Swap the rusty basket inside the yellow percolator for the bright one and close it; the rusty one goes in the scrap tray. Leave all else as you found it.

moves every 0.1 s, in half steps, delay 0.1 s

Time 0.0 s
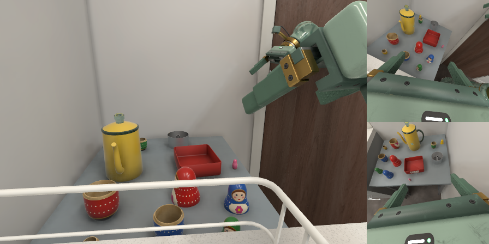C517 R569517449425565488478493597110e678491476 L532515317471555579594499535110e609477235

hold
R498498500496502504500 L500500504496506506500
R494498498493506509500 L501500508491514515500
R490498499489508513500 L499502514484526525500
R488498499487510515496 L499504518476536536495
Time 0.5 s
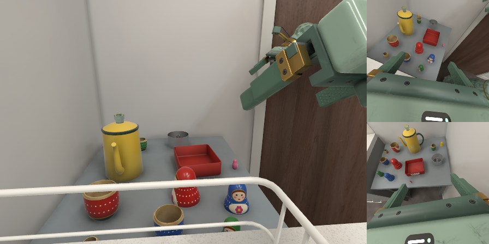C517 R568517449423562488481496598110e679493474 L532516318472556578596507529110e608477235

R484496499483512521500 L498504524471548548500
R478494499478514528496 L496506528468558558497
R472494500470516536500 L494506534464564565500
R466494500465518542495 L494506536464566567497
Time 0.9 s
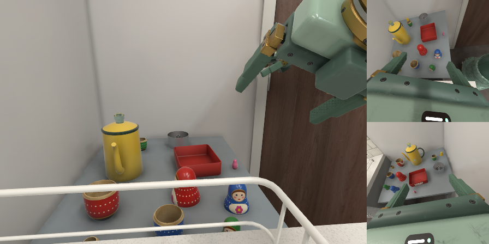C517 R563516449410543487491510599102e683504460 L532517325479565573585549481102e602481242

R462492501463520547500 L492506537466568568500
R458492501465522548494 L492506537466568568497
R454494503469524548500 L490506537468568568500
R450494507471526550493 L491506541469568570497
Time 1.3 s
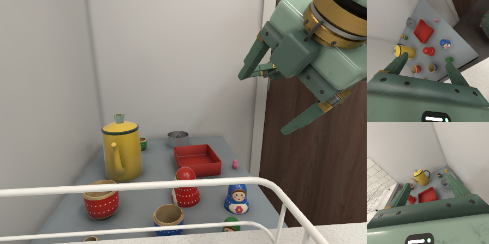C517 R554515449400507496499533594091e680514445 L530518332479571567531570435096e596483249

R445496510479534545500 L489506543469566570500
R441500514487546539500 L489504543469566570500
R454500507494538526500 L492504531477550552500
R480498499497520512500e467512458 L495502512489524523500
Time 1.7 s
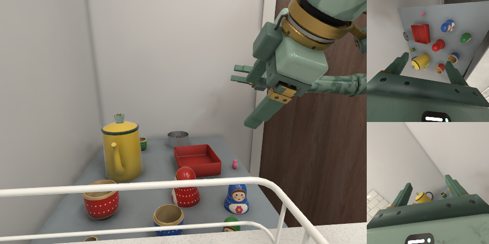C517 R543515451404482521511545589084e669520433 L528520340474574563472556422093e593486254

R498498500e494500500 L500498504
Re503496518 L502496502500500500500
R488502505502514498492 L499500512493514516496
R460508509502538496500e433510394 L492504529481540543500
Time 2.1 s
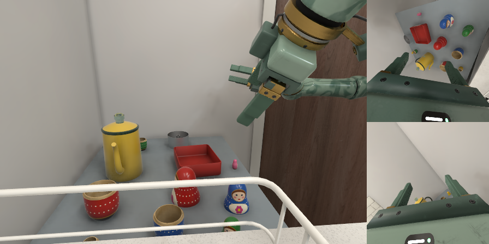C517 R542515451406480526515545588084e665521430 L527519341474574562463552423093e592486256

R454510505502542494500e423506395 L490504531479544547500
Re459500463 L493502516488524525500
R496502502500506498500e495500518
Re505500542
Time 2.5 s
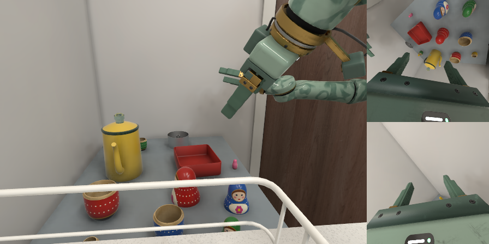C517 R535517452413482546534544583076e654522417 L526520346470574560436531430089e591487259

Re505498550 L504500500500500500500
R488504501499510492493e487498517 L497502508495512512496
R466512504500528476500e447496455 L490504529481538539500
R446520504501536460493e415490421 L487504547470556560496
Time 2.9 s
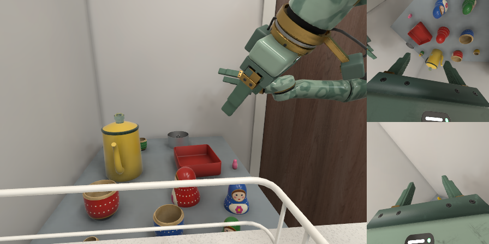C517 R534518453415486550541542581069e654522422 L526520348468574560429524433085e591488260

R438524502501530448500e406482442 L485504551464564569500
R438526498498518440493e410476474 L483504553463566571496
R438526496496504438500e415472490 L486504557461564571500
R435526488496488438492 L488504557458564569496
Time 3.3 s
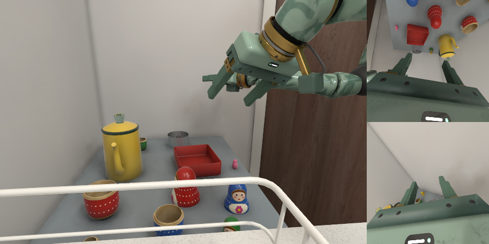C517 R521523453426516565567521571055e636518411 L522522359460571558409469474077e587489267

R431524485496474442500 L488502555456564567500
R427522483495462450491 L486504555456562565496
R425522485493454458500 L486504555454562563500
R425520483494452466494 L488504555450564563496
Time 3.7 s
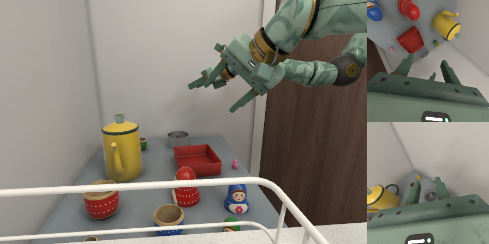C517 R506528450426546549555498584038e619512415 L519523371452567557435429529069e582488276

R433516484492454476500 L487504553448562562500
R445512486491460483496 L487504551448562562496
R457508489489468489500 L487502549448560562500
R467504492489476493500 L489502545446556564497
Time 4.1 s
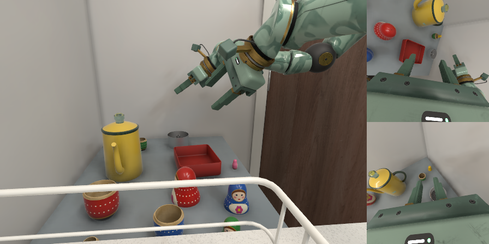C517 R491532446424562521524497597028e605499428 L516524384446564555501436577061e575480288

R478504495492484495500e476466528 L489502545444554566500
R488502499496492496500e485478521 L489500541448548564500
Re495490512 L488498535456538557500
R502500500500498500497 L490498527465526548497
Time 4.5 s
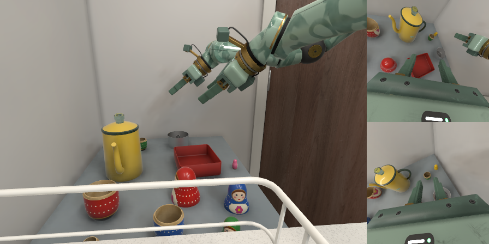C517 R488532446425564513517500599028e601495432 L514525392438558552547474584058e573477295

R502498498500498500497 L495496518476518536500
L499498512485510521500
L498498504495504510500
hold
